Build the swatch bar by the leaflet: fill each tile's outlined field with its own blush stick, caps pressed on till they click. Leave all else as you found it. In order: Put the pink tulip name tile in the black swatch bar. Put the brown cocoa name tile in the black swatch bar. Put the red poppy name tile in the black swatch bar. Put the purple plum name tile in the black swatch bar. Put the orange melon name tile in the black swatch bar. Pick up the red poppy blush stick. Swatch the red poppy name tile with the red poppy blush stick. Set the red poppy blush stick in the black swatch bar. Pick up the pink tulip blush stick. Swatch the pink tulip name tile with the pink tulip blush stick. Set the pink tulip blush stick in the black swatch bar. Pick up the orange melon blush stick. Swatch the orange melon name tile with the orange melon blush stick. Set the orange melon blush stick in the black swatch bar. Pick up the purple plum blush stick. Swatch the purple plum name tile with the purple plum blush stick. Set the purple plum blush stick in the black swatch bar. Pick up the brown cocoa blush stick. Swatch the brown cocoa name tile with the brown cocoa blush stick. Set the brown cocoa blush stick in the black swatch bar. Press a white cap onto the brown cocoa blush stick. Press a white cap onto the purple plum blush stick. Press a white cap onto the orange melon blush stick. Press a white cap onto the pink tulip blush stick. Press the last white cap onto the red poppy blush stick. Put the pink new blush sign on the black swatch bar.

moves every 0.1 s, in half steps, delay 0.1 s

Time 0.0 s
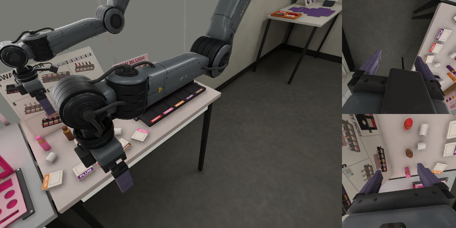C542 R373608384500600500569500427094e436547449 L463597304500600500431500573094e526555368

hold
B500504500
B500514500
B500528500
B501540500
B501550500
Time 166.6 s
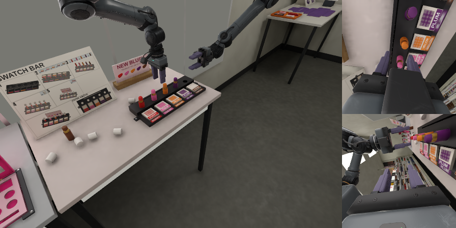C542 R522605461427499431499600499046e625543516 L476620444500600500567500426049e427520397

L403500429
L403498429500498500500
L405498430
L405498430
L404498431e501456416
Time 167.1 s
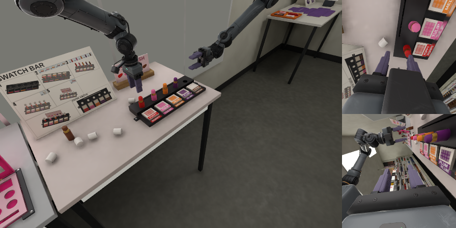C542 R523605461427499431499600499046e625543516 L449620424500600500568500426049e423509367

L403498429500498500500
L404498431
L405500430
L404498431
L403498429500498500500
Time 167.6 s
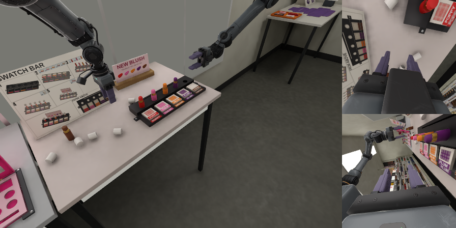C542 R523605461427499431499600499046e625543516 L421619405501600500568500427049e425500349

L403498429
L405498430
L405498430
L406500432e501492497
L411508436e495502510
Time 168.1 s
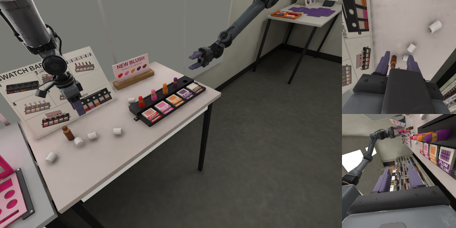C542 R523605461427499431499600499046e625543516 L394619385501600500569499428049e427497344

L422518445501498502500e491510520
L454532465
L480536487
L496526498498500501500
hold
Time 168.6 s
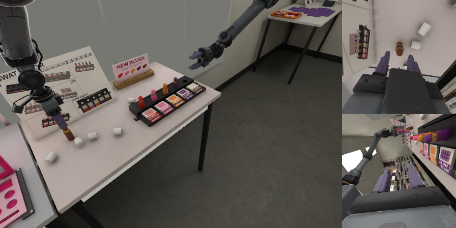C542 R523605461427499431499600499046e625543516 L383626377500600500569500428049e425501350

hold
hold
L502520499
L502540499500502500500
L504552500
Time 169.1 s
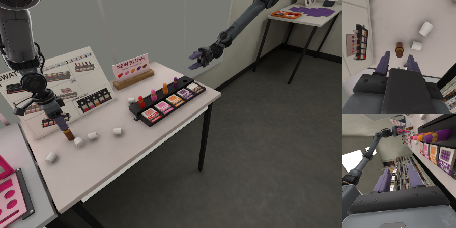C542 R522605461427499431499600499046e625543516 L383631377500600500569500428049e425504352

L502554499
L502548499
L500538500
L500522500
hold
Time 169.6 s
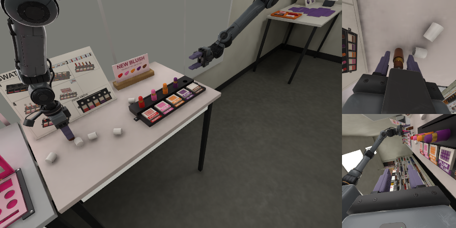C542 R523605461427499431499600499046e625543516 L383642377500600500569500427049e426513359

hold
L499498498500500500460
L500500500500500500460
L500500500500500500460
hold
L500500500500500500467
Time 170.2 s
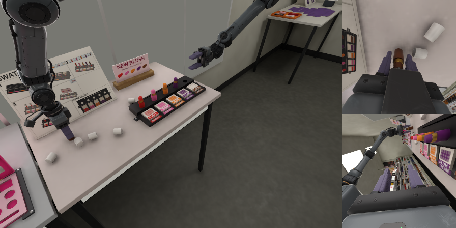C542 R523605461427499431499600499046e625543516 L383642377500600500569500427027e426513358

hold
hold
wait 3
R504500500 L503478501
R509500499 L512454507503500498500
R511500498 L540444522510500489500
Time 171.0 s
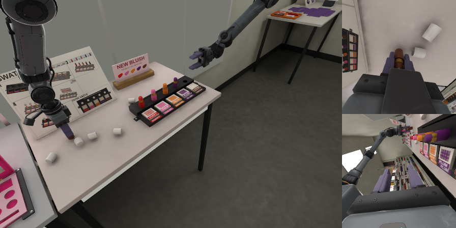C542 R523605461427499431499600499046e626543516 L384637377501600501569500427026e425508355

R516500499 L577446539517500482500
R521500499 L601458550523500476500
R522500498 L612468557525500472500
R525500498 L617472560527500471500
R528500499502502499500 L619474559527500471500
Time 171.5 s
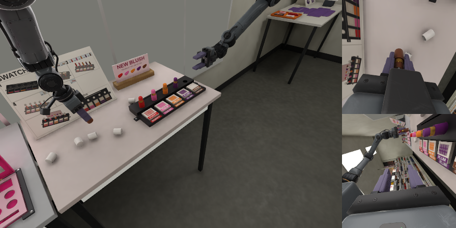C542 R529605461427499431500600499046e629541516 L411626391522595521569500427026e429500342

R529500498 L619474559528500470500e510490479
R529500498 L619472559529500472500e506492487
R525500498 L616470559528500473500
R521500499 L618470558527500471500
R518500498 L618470558527500471500
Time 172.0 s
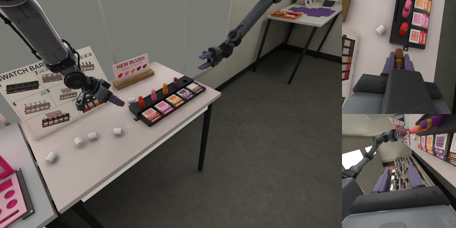C542 R536605460427500432500600500046e633538516 L444618407546578543569500427026e431499338

R516500499 L616470559527500471500
R512500500 L616470559528502473500
R506500498 L615468557528500473500
R503500498 L614466555527500471500
L615466554527500471500
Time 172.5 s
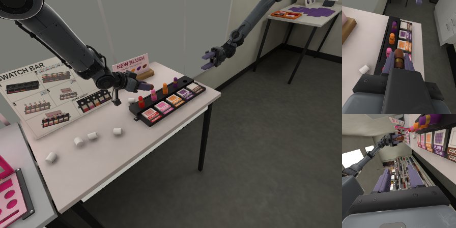C542 R539605459427500432500600500046e635537516 L476609422564550559568499427026e432506340

L614468555528500473500e501552531
L613468554528500473500e503558538
L611466555528500473500
L610468553525500472500
L605482549523500473500
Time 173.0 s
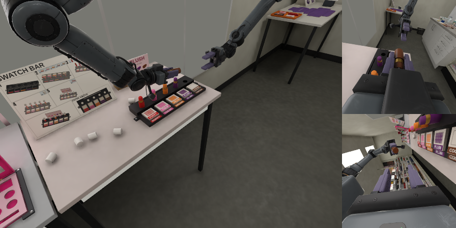C542 R539605459427500432500600500046e635537516 L511599438573512567568499426026e434524350

L596500546521498477500
L574526545515498486500
L554542544
L540530541e522540543
L532510532
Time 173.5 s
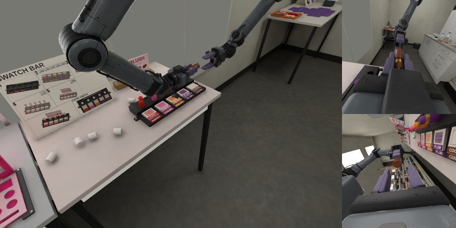C542 R539605460427500432500600500046e635537516 L528605449573499568568500427026e445543362

L518502517
hold
R500500500 L500500500
hold
hold
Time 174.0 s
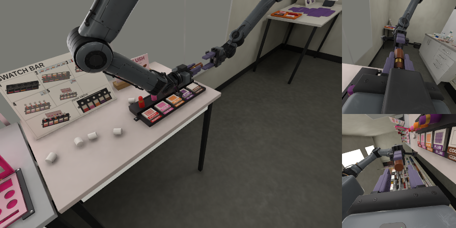C542 R539605460427500432500600500046e635536516 L530605452573500568568500427026e446545364

hold
R483500485
R469498470
R463498464
R466500469502498499500
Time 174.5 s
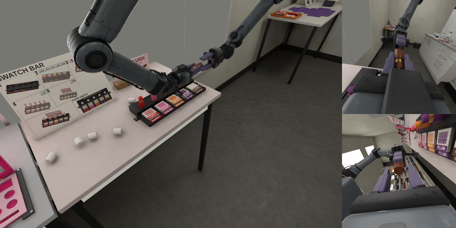C542 R534605454427500432500600500046e632540515 L530605451573500568568500427026e446545364

R481500481
R494500494500500500500
hold
R500500500500500500460
R500500500500500500460
R500500500500500500460
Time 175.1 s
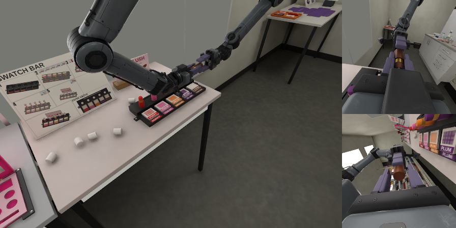C542 R531605452427500431500600500046e631542514 L530605452573500568568500427026e446545364

hold
R501500502500500500463
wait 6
L499500498500500500520
hold
hold
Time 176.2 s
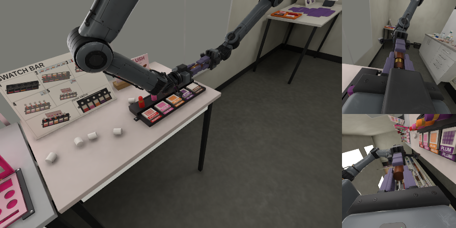C542 R531605452427500431500600500026e631541514 L530605452573500568568500427026e446545364

hold
L500500500
hold
L494500494
L481500481
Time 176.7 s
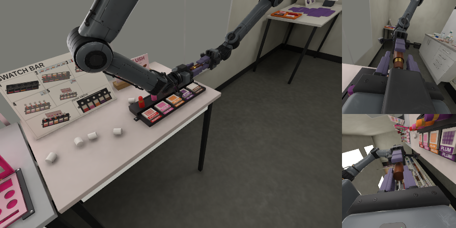C542 R531605452427500431500600500026e631541514 L530605451573500568568500427046e445544364

R498502501504500495500 L464500466
R497508507511500488500 L452500455
R495518515522500479500e503476524 L454500454
R495526522532500468500 L465500463
R496530531538500459500 L479500478
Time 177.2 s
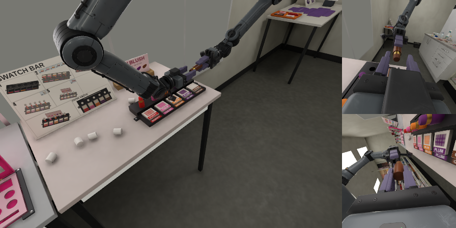C542 R530608454428518433513598513026e632537519 L519605441573500568568500427046e442538356

R499534532543500456500
R500534533545500455500
R499534536544500453500 L500500500
R499536536542500454500
R500538533540500458500
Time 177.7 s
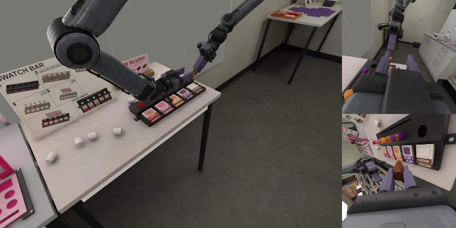C542 R530618464448570451551572547026e627534525 L518605439573500568568500427046e441537355

R503540527532500468500
R501540513518500484500
R500532504506500494500
R501516502
hold
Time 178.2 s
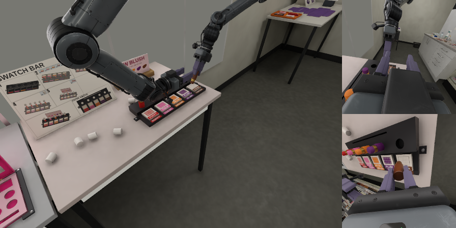C542 R531627469464587466563550559026e619538524 L518605439573500568568500427046e441537355

hold
hold
R492506491
R486512483
R488516484
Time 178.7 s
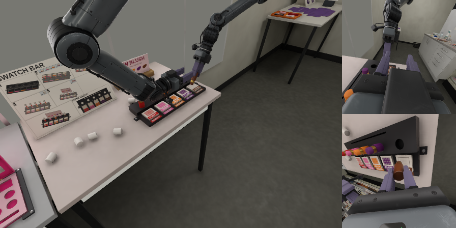C542 R529629467463587466563550559026e618540523 L518605439573500568568500427046e441537355

R495516492
R506510491
R515502490
R531500511
R538500533
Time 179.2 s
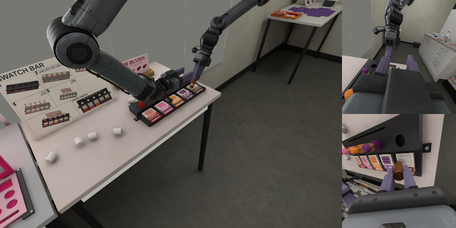C542 R532631466463587466563550559026e619540523 L517605439573500568568500427046e441537355

R520500535
R495500522
R484500515
R480500513
R470500491
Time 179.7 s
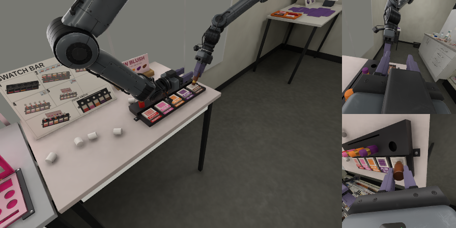C542 R532631472463587466563550559026e620538524 L518605439573500568568500427046e441537355

R462500467
R479500464
R505500478
R518500484
R519500488
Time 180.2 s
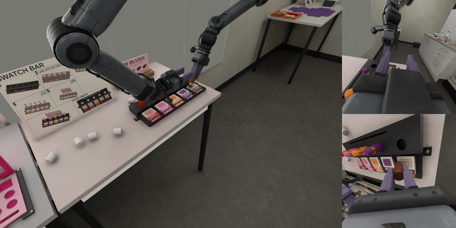C542 R529631465463587466563550559026e617542522 L518605439573500568568500427046e441537355

R530500509
R538500533
R523500535
R495500522
R482500516
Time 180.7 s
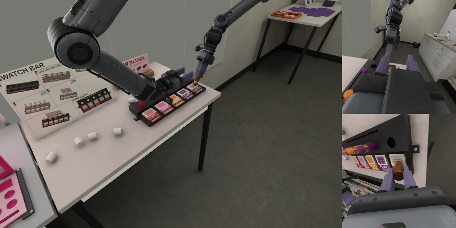C542 R534631471463587466563550559026e622538524 L518605439573500568568500427046e441537355

R480500513e479500508
R470500491
R462500467
R479500464
R505500475
